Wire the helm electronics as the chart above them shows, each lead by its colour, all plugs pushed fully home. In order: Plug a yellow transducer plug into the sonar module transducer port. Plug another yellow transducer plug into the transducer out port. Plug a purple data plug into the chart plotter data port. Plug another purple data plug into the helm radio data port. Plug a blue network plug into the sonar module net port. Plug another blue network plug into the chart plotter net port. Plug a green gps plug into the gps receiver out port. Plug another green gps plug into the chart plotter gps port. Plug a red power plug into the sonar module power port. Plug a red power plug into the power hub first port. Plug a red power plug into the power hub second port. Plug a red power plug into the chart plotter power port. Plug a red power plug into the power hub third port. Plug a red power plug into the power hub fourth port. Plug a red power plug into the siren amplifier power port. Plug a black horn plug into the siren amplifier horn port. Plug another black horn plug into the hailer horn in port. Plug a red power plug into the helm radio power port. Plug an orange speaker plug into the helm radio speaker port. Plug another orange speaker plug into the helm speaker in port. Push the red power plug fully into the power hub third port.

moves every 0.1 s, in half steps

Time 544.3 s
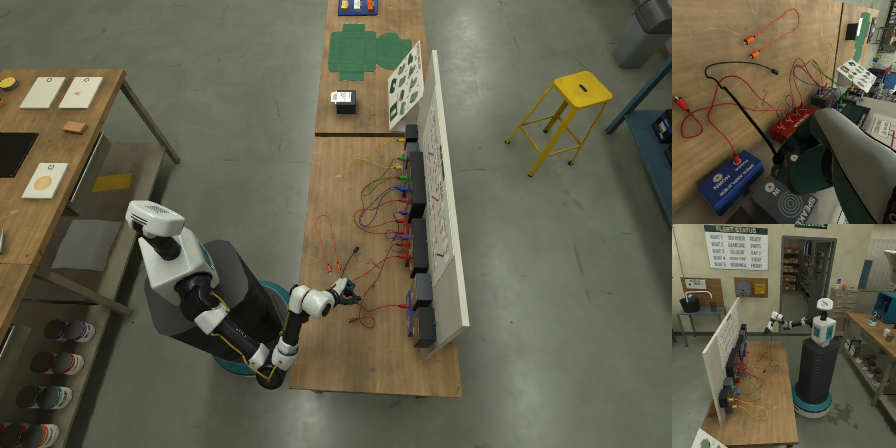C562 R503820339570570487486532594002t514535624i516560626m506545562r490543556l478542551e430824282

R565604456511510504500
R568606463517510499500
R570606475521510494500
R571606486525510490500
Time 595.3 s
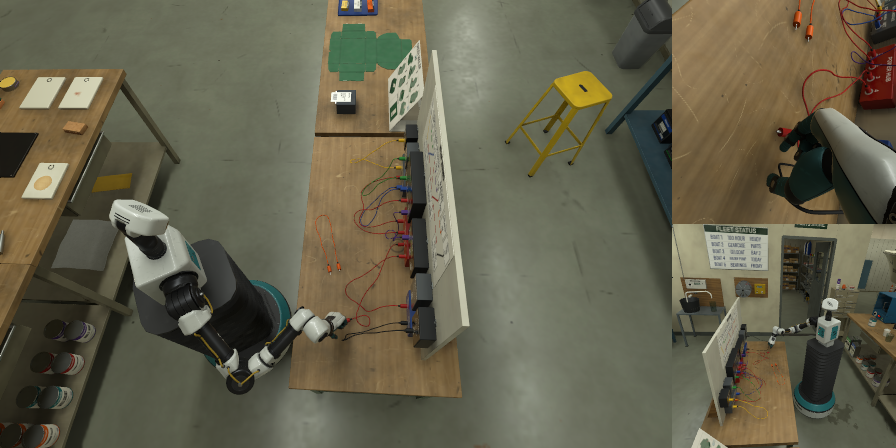C562 R484874324524591466532526591019t515523624i515570626m507543574r490540566l479539560e399839280

R497488505491570489500
R495488504493568488500
R494488502496568488500
R493486501497568487500
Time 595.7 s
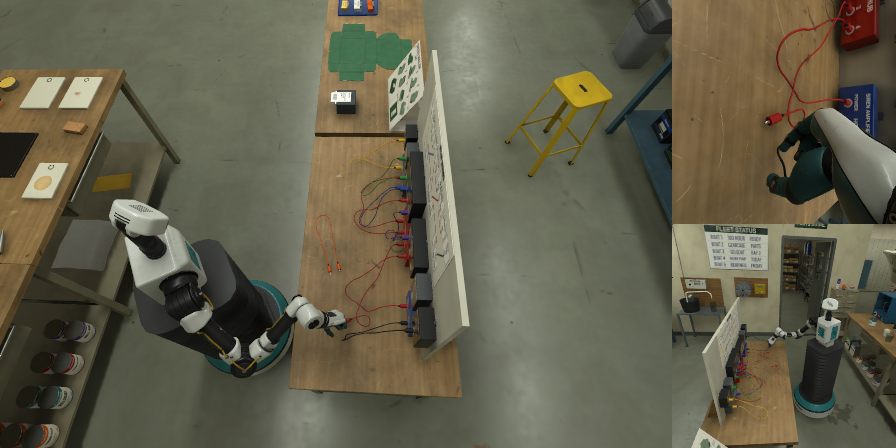C562 R483872324514589456568524569019t515523624i515570626m507543574r490540566l479539560e396852295

R493486501496568485500
R492486499497568484500
R490486500497568484500
R490486500497568484500
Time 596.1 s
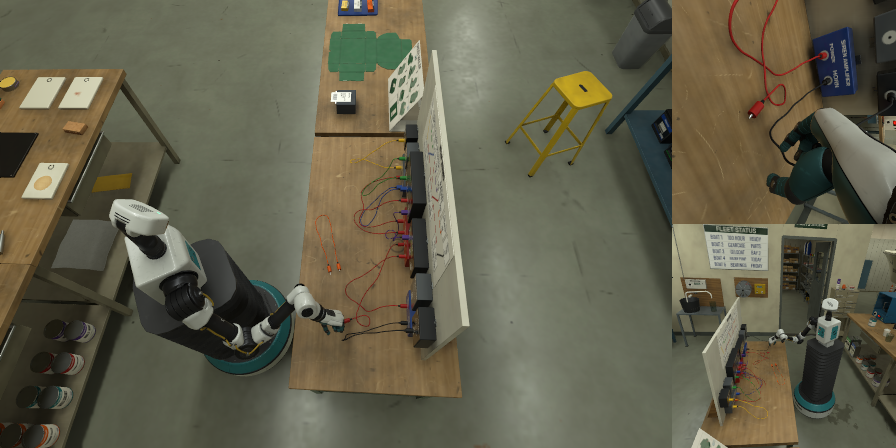C562 R481870324499588452596514525019t515523624i515570626m507543574r490540566l479539560e395860311

R491488502495568484500
R491486502495568484500
R488486502493564485500
R491488502494552487500
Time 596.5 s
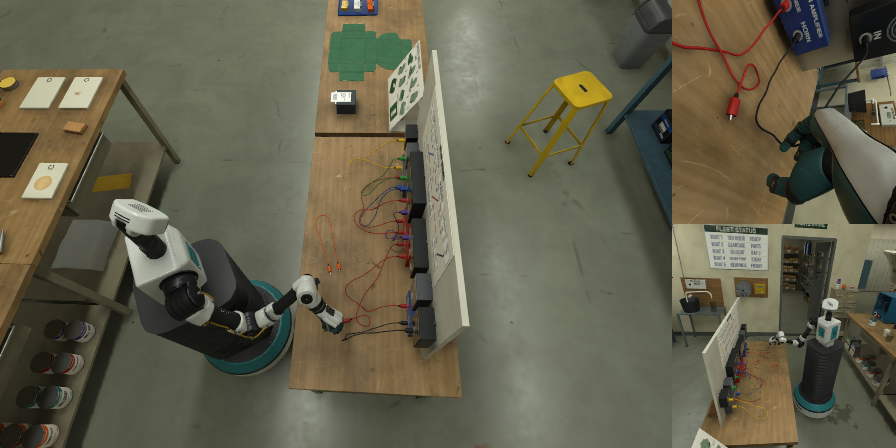C562 R479867324487587453598503480019t515523624i515570626m507543574r490540566l479539560e396862327

R493492501495536491500
R496494501496518495500
hold
hold
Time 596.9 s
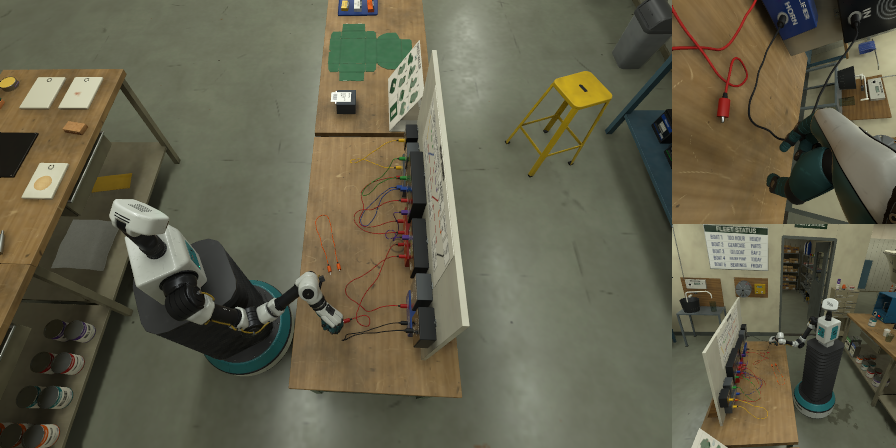C562 R479867324484587453595500468019t515523624i515570626m507543574r490540566l479539560e397862332

R498496501500500500500
hold
B501502499
B506507497
R497496503 B513515495
B521524492
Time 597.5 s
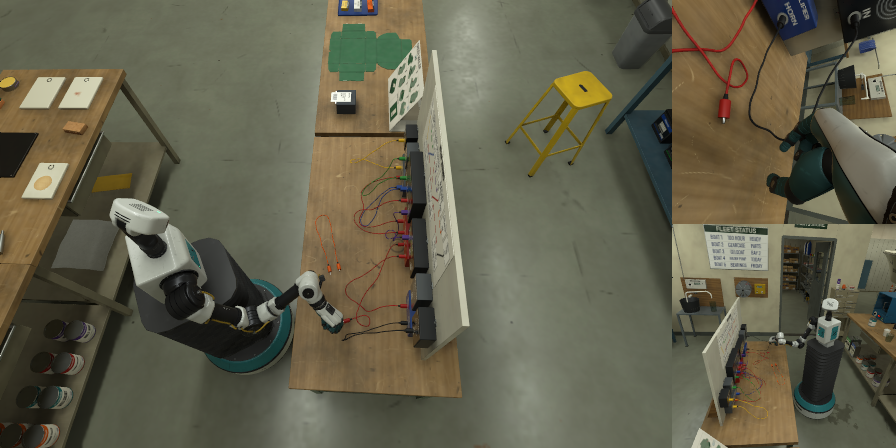C562 R478867324484587453595500468019t515523624i515570626m507543574r490540566l479539560e398862335

B527531490
B534538487
B539544485
B543548483
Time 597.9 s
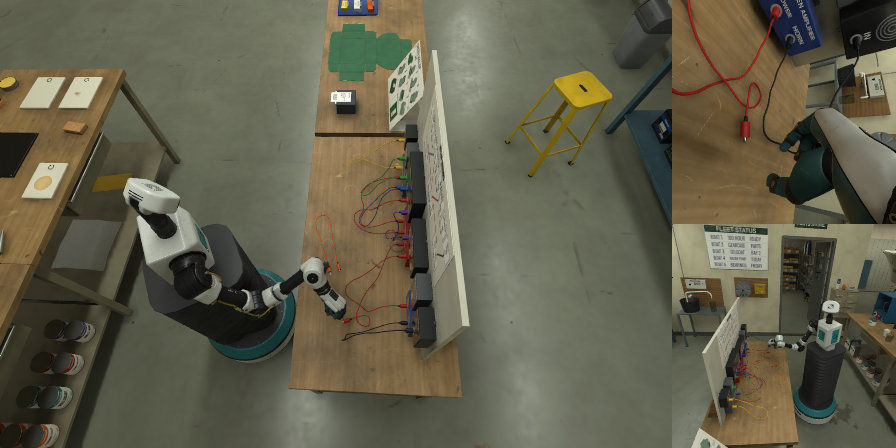C562 R482866340482587453593500465019t515523624i515570626m507543574r490540566l479539560e402862352

B545551482
B548554482
B549555482
B548553482
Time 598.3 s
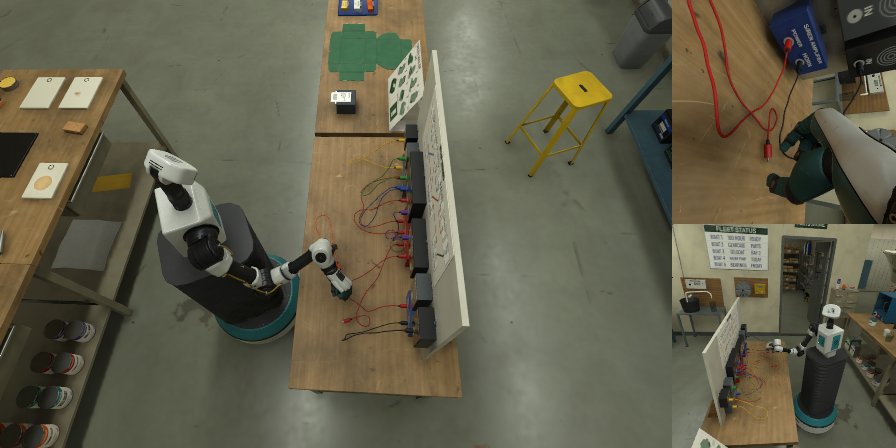C562 R489867361480587454592500460019t515523624i515570626m507543574r490540566l479539560e409862377

B545551482
B543549483
B539544485
B534537487
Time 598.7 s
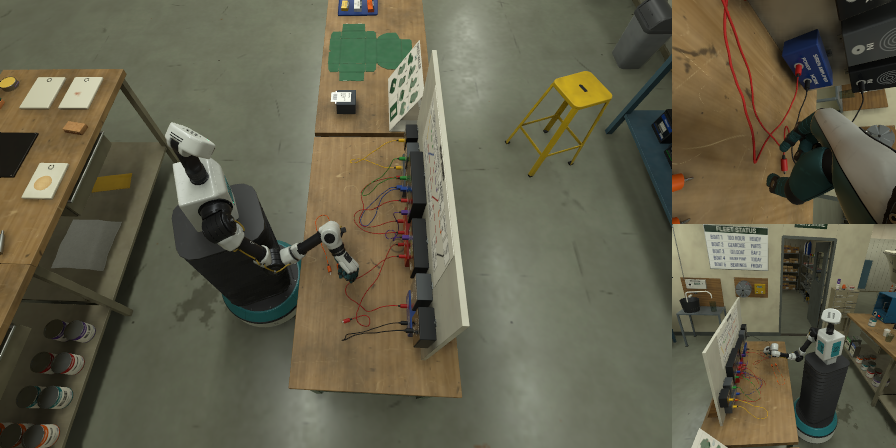C562 R496867379478587455590500455019t515523624i515570626m507543574r490540566l479539560e416862398

B528532489
B521524491
B514516494
B507508497
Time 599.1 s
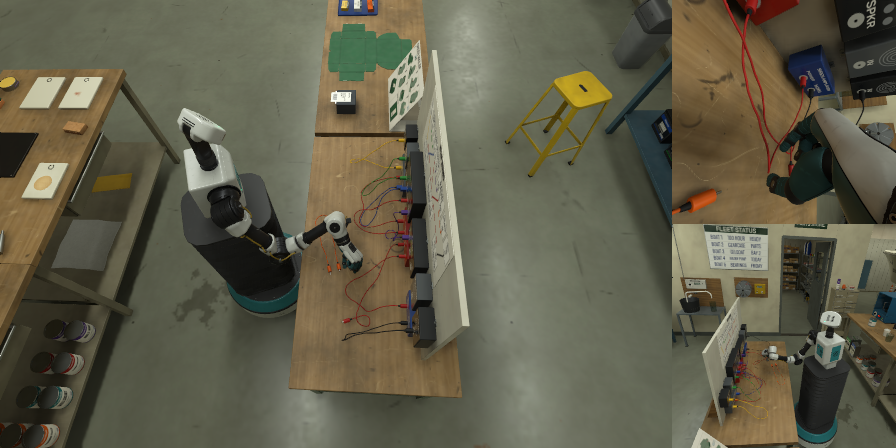C562 R499867389477587456588500453019t515523624i515570626m507543574r490540566l479539560e420862409

hold
hold
hold
hold
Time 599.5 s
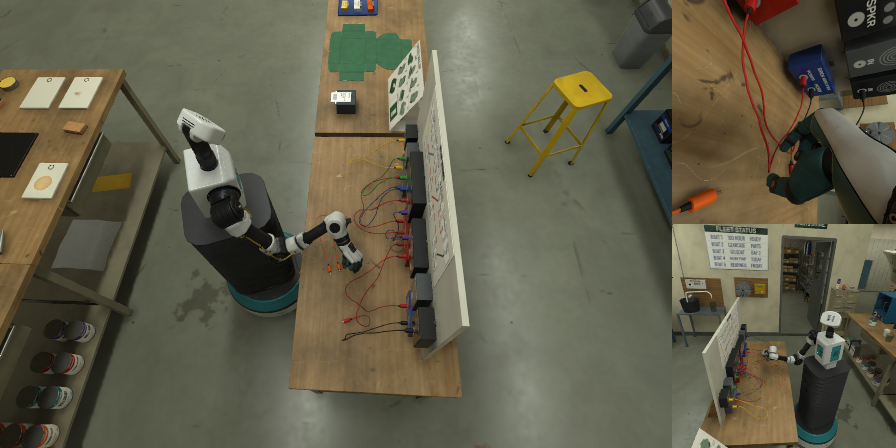C562 R499867388477587456588500453019t515523624i515570626m507543574r490540566l479539560e421862410

hold
hold
hold
hold
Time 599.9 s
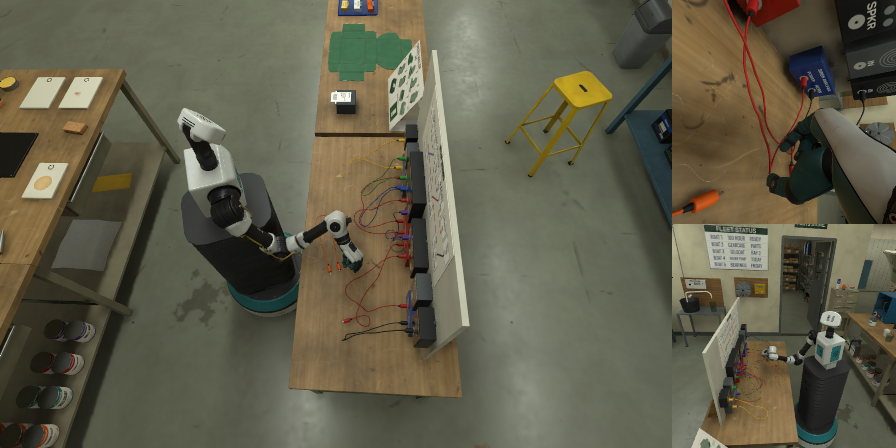C562 R500867389477587456588500453019t515523624i515570626m507543574r490540566l479539560e421862410

R501496466500512500500
R503496431498526501500
R506496395497538503500
R506498385498542501500
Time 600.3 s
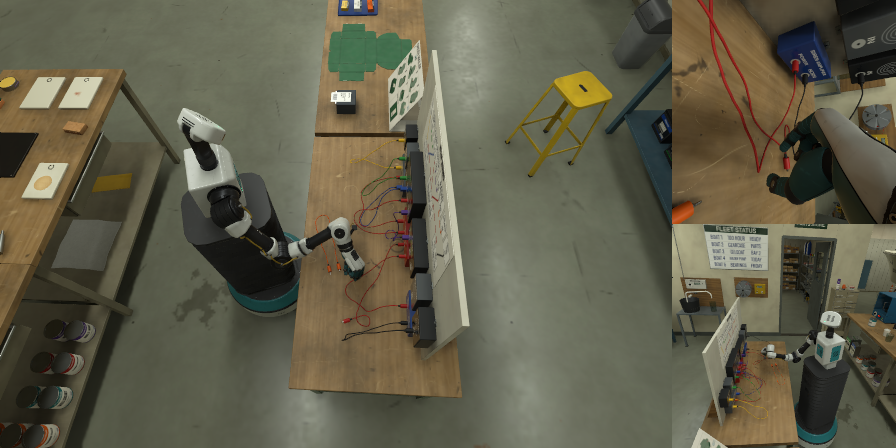C562 R500867377469586459580500440019t515523624i515570626m507543574r490540566l479539560e425858401

R503496379497544500500
R503494379499546498500
R502492381499544498500
R500492388500540497500
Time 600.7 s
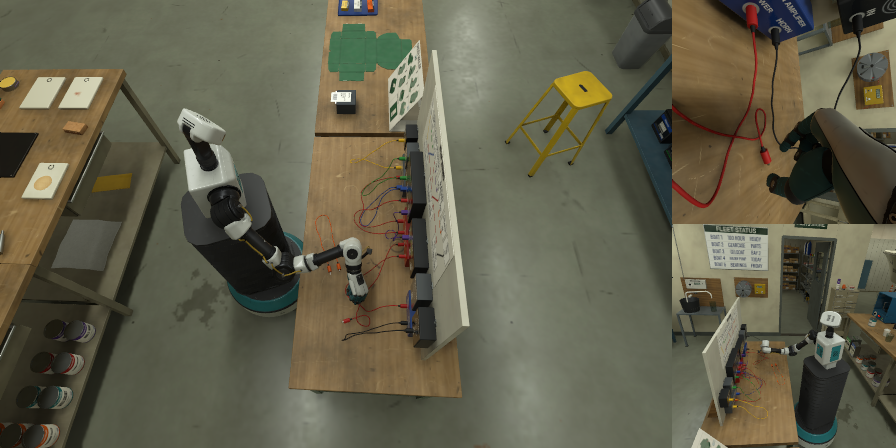C562 R501867353458586470558500418019t515523624i515570626m507543574r490540566l479539560e431849385

R497494413500532497500
R498494440500522497500
R497496471499510498500
hold
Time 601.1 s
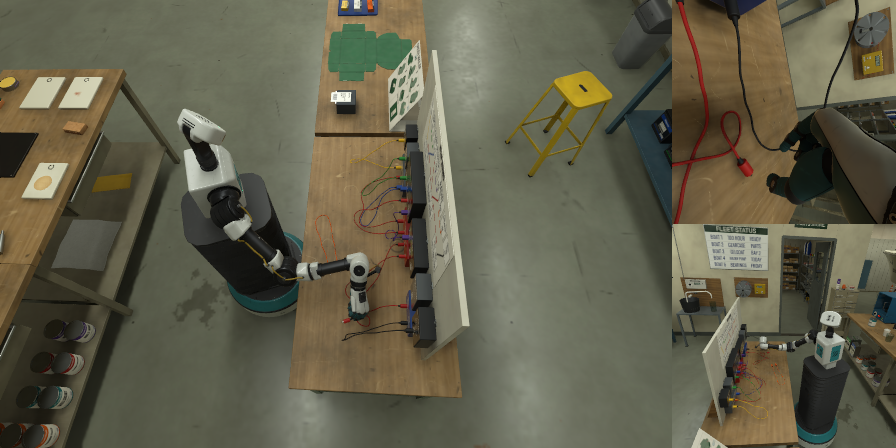C562 R501867339455587478543500410019t515523624i515570626m507543574r490540566l479539560e434843379

hold
hold
hold
hold
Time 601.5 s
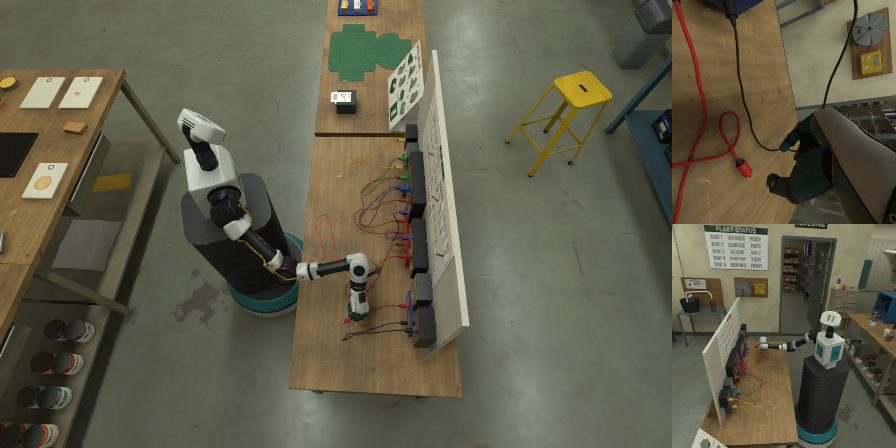C562 R501867339455587478543500410019t515523624i515570626m507543574r490540566l479539560e434843379

R493514501494500512500
R489532499487500526500
R485548497483500537500
R483552498482500538500
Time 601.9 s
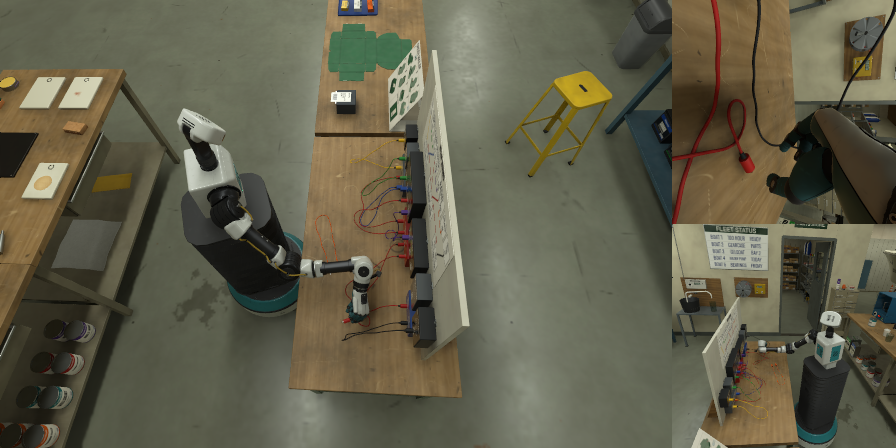C562 R498873338440575471543500410019t515523624i515570626m507543574r490540566l479539560e437844385

R484550500485500532500
R488540502491500520500
R494530499495500509500
R494526499
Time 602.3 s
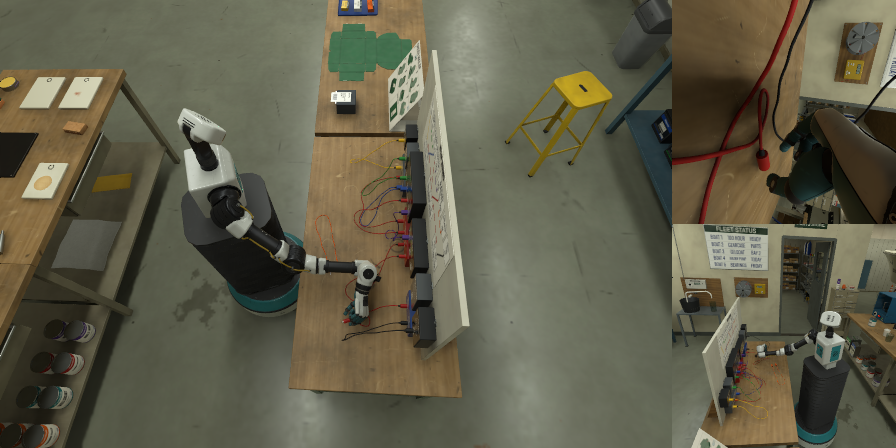C562 R496882338431564467543501410019t515523624i515570626m507543574r490540566l479539560e441844391

R497524503
R497522503
R498516501
R497508500
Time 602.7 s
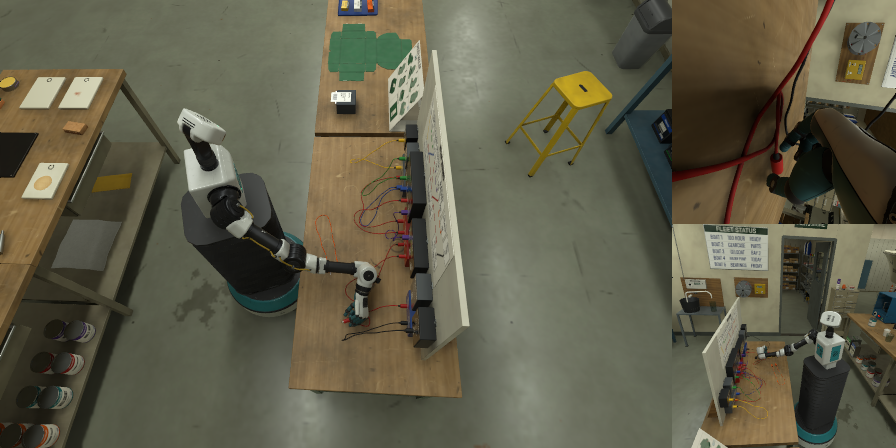C562 R496886338431564467543501410019t515523624i515570626m507543574r490540566l479539560e441844393

R498502501
hold
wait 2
Rt500505500i500493500
hold
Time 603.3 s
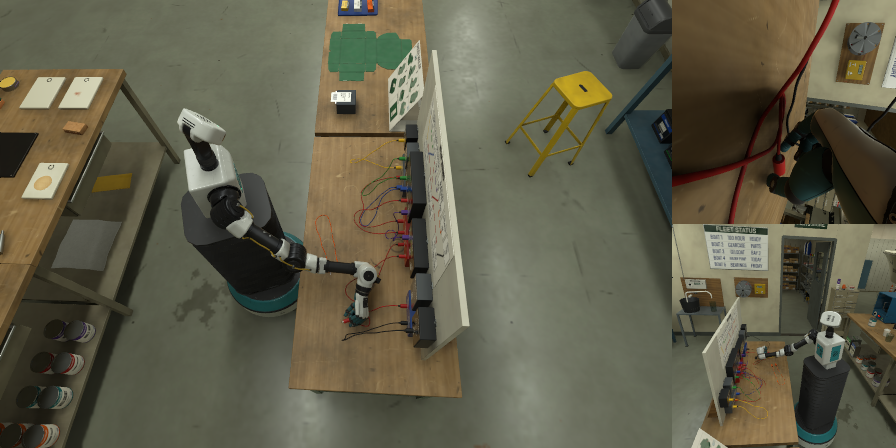C562 R496887338431564467543500410017t516524625i515569626m507543574r490540566l479539560e441844393

Rt499505500i500493500
Rt499505500i500493500
Rt500505500i501493500
Rt500505500i501493500
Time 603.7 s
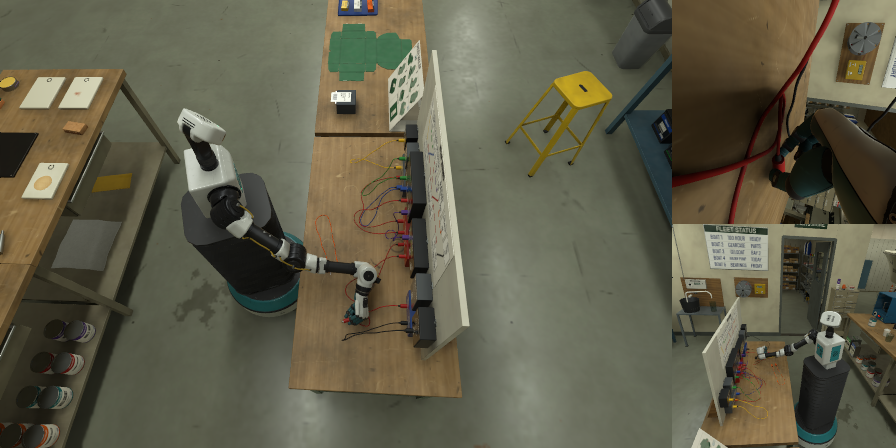C562 R496887338431564467543500410008t515529625i515561626m507543574r490540566l479539560e441844393

Rt500501500i500496499
Rt501513496i502484494m500500498r500500499l500500499
Rt503527489i505473487m500500497r500500497l500500497
Rt505537482i507466480m500500497l501500497
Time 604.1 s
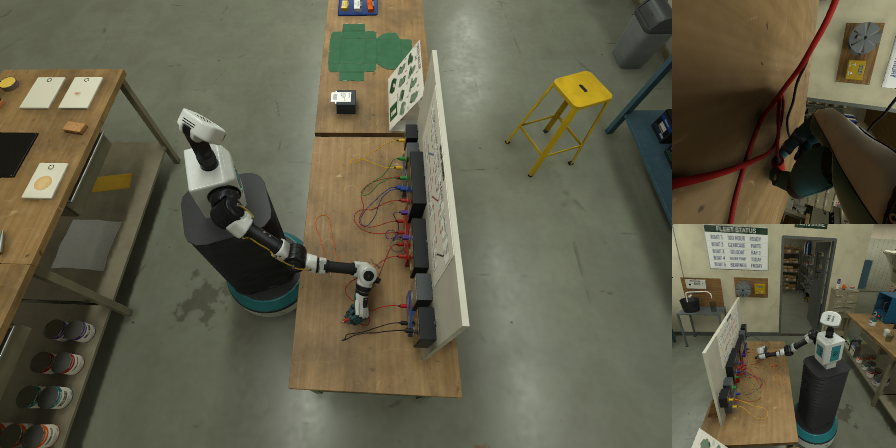C562 R496887338431564467543500410004t515531625i516557626m507544573r490540565l479539559e441844393

Ri507467481m500500497r500500497
Rt505536483i507466481m500500497r500500497l501501497
Rm500500497
Rm500500497r500500497
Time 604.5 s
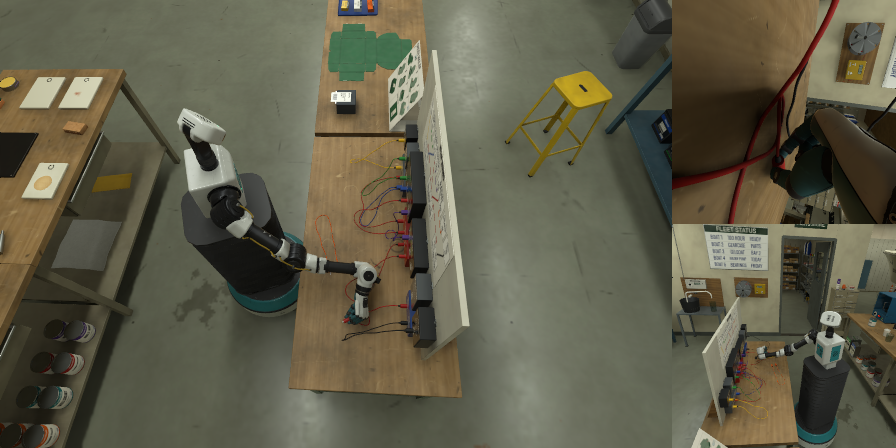C562 R496887338431564467543500410003t514532624i516557626m507544569r490540561l479540555e441844393

Rm500500497r500500497l500500498
R496492501
R496480501m500500497r500501498l500500498
R498464501500498500500
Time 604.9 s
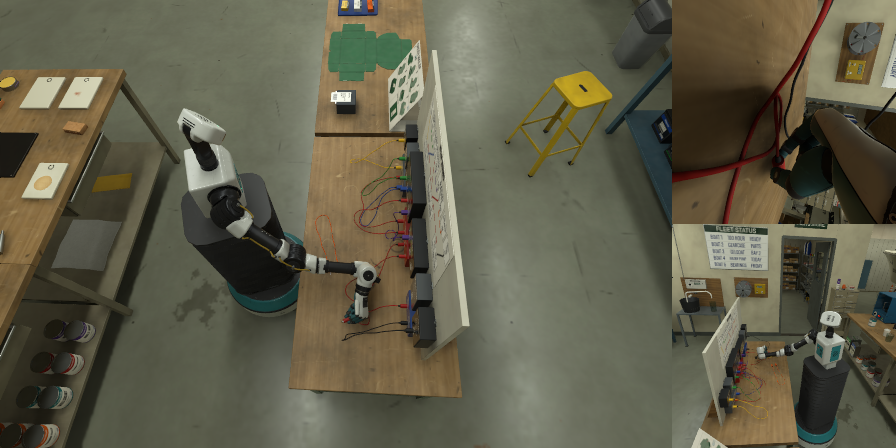C562 R496885338431564467543500410003t514532624i516557626m507544565r491540558l479540552e441844393

R503450510502488499500
R506442521504476502500m500501498r499501499l500501499
R512440537508458504500
R519438549511442504500
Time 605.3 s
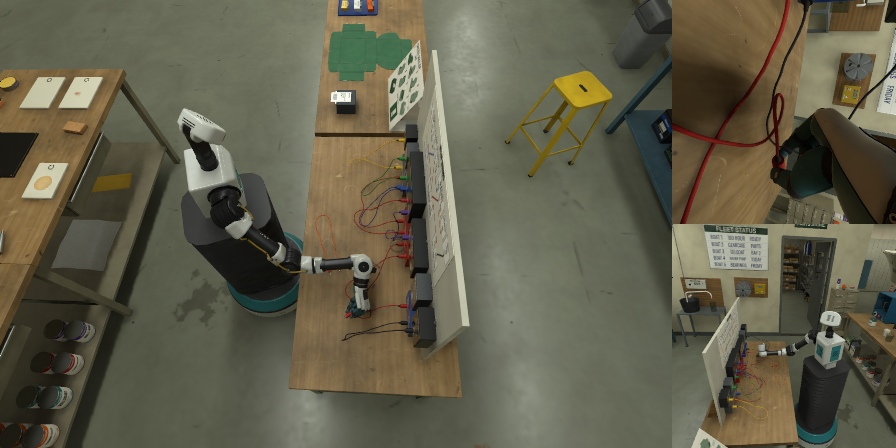C562 R499874342438565456561504421004t514532624i516557626m507545563r490541557l478541551e436847390

R521440555511434504500t506536483r500501499l500501499
R519440556511432504500
R518442555511432504500
R520442553508430504500
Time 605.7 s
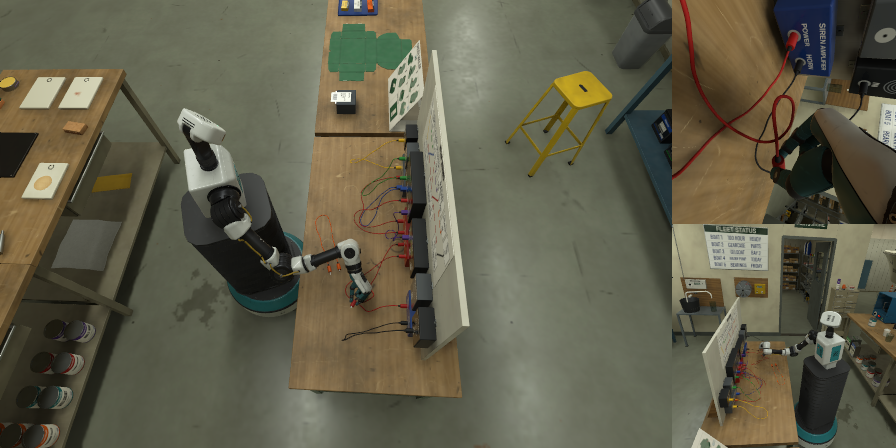C562 R504863352462568437590511458004t514532624i516557626m507545563r490542556l478542551e427852386

R521442555508430504500
R521444555507430502500
R523448554507432502500
R527452553504430502500
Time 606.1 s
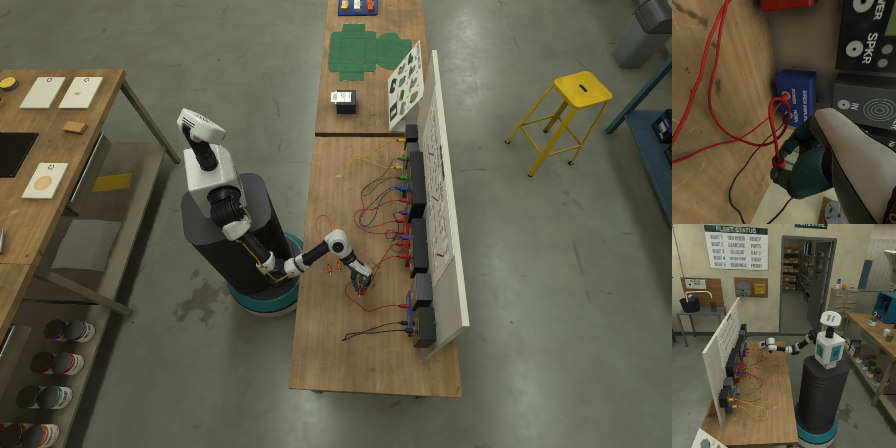C562 R509854361490569429599513499004t514532624i516557626m507545563r490542556l478542551e422852380

R531454555504430502500
R533458553503430500500
R535462554503430500500
R538466554503430500500
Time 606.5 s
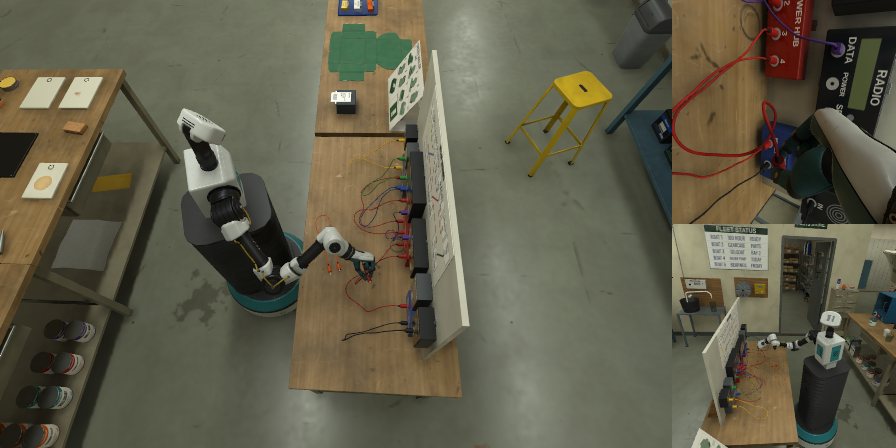C562 R518846374528570434585515551004t514532624i516557626m507545563r490542556l478542551e421846371

R542468556503430497500
R545470553503430495500
R547474552504430492500
R547474549507430489500
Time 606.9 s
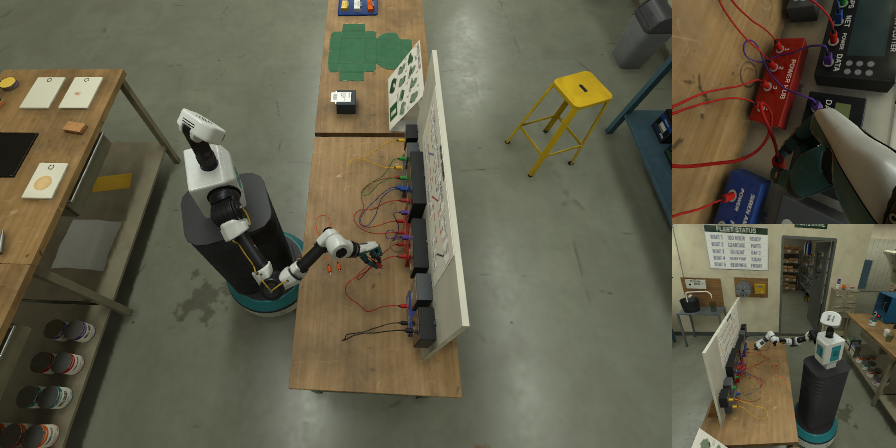C562 R527841384554569452557513581004t514532624i516557626m507545563r490542556l478542551e423838362

R547476549509432485500
R549478545511436481500
R551484538511446481500
R551490526510460484500
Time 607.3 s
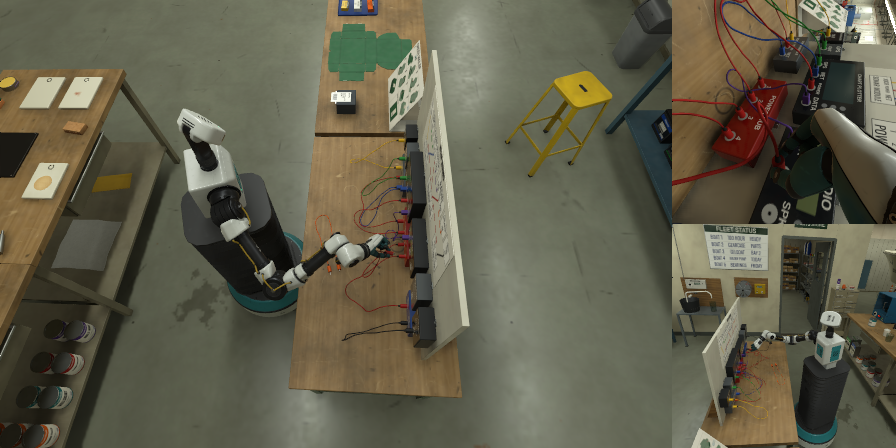C562 R539837395577563487514503599004t514532624i516557626m507545563r490542556l478542551e427833361

R550500514508478491500
R545506505t507536483r500501500
R534506501502498499500
R523504500
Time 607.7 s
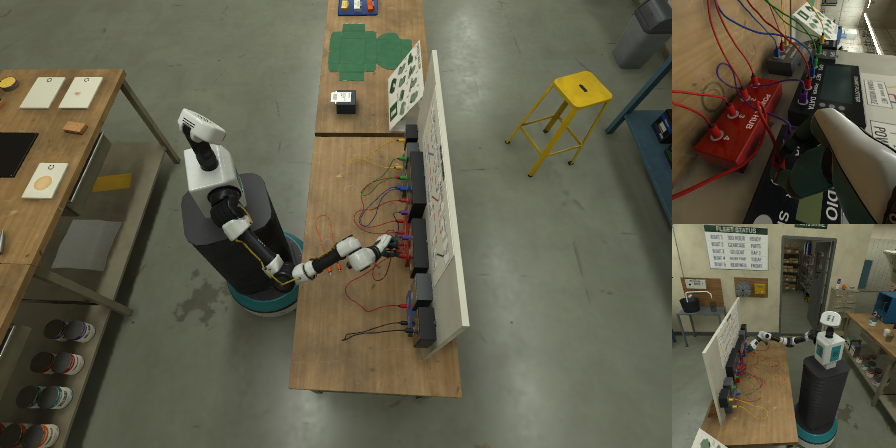C562 R548839396579561494507500600004t515532624i516557626m507545563r490543556l478542551e435834369

hold
hold
hold
hold
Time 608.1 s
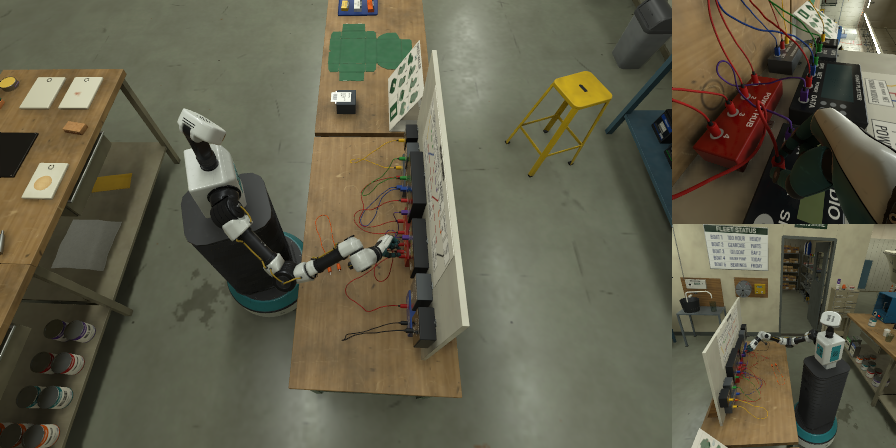C562 R548839396579561494508500600004t515532624i516557626m507545563r490543556l478542551e436834370

hold
hold
hold
R504496502500496503500
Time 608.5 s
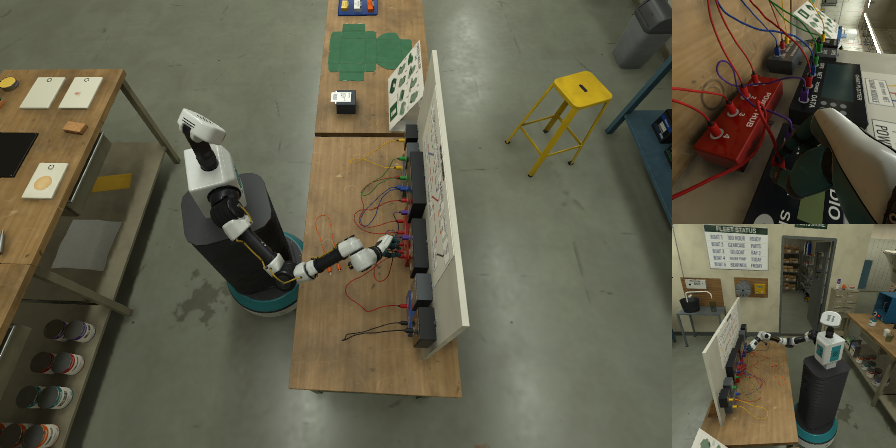C562 R549839396579561494507500600004t515532624i516557626m507545563r490543556l478542551e436834370

R508496501501492507500
R511496501499492508500
R506496501501494507500
R501496502501496504500
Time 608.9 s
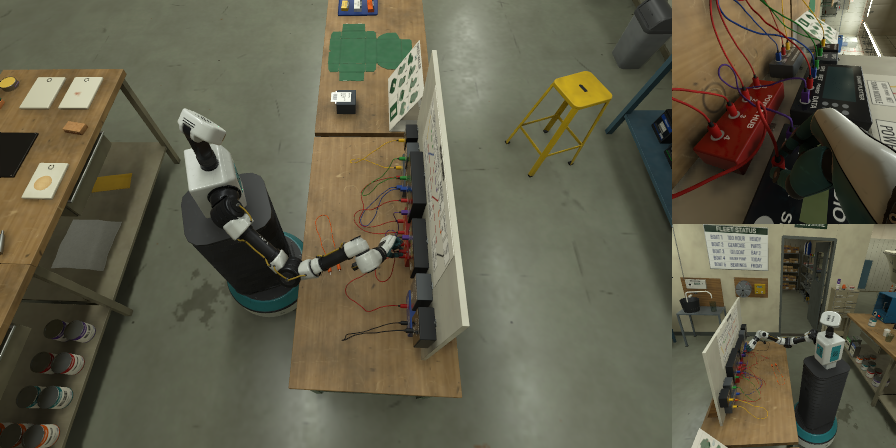C562 R551840396576565498502500600004t515532624i516557626m507545563r490543556l478542551e440832374

hold
hold
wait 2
R498496501499500498500
R500496503497502497500
